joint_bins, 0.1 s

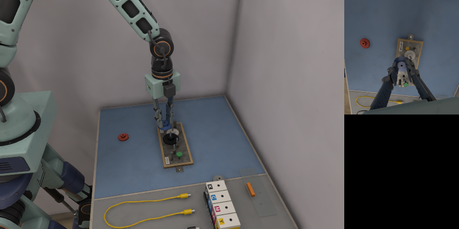R joints -28 32 -16 115 16 34 66, 454 108 922, 0 0 -100, 91 42 0, 24. Torso joints 412. Camera 411 -572 1515, 8 76 -64, 99 -12 -2

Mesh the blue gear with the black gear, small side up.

131 130 126 126 132 127 132 29 128
